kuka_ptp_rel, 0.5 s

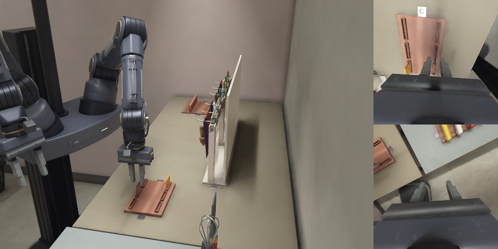R joints 5 8 -24 123 -14 28 -21, 366 -370 222, 25 0 -97, 1 -100 0, 54. L joints -31 66 -3 88 -25 39 -17, 450 -55 74, 0 1 -100, -93 -37 0, 22. Torso joints 567. Base. Camera 1155 -795 717, -51 76 -40, 83 56 0

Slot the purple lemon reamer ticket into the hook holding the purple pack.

R: PTP_REL {A1 0.03, A2 0.02, A3 0.01, A4 -0.04, A5 0.05, A6 0.02, A7 -0.05}
L: PTP_REL {A1 0.90, A2 1.47, A3 0.16, A4 -0.33, A5 -0.29, A6 -1.49, A7 -0.68}
